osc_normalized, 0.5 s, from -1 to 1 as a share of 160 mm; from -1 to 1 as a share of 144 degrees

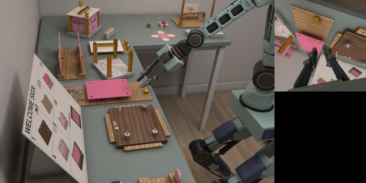R 539 -106 103, 68 -12 -73, -33 83 -45, 24. Base. Camera 823 893 761, -21 -80 -57, -97 21 6

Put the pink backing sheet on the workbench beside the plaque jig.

[0.011, -0.146, -0.031, 0.252, -0.079, -0.298, 0.66, 0.000, 0.000, 0.000]
